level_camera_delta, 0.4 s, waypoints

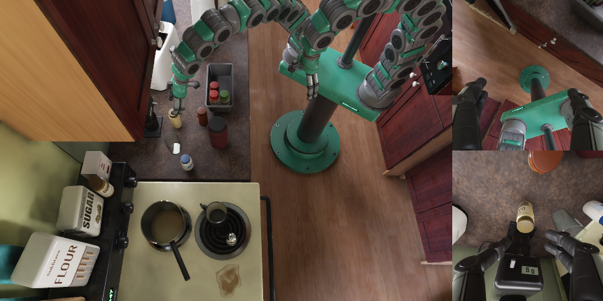R -242 979 654, -35 93 -13, 34 0 -94, 56, tips 0 -37 146, 12 36 147, -12 36 147. L 263 889 688, 0 100 0, -46 0 89, 126, tips 0 75 145, 12 -74 147, -12 -74 147. Camera 1140, -2 91 41, 100 3 0

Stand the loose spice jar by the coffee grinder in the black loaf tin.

R495531502500499500501t500500500i500501500m500501500 L500500500
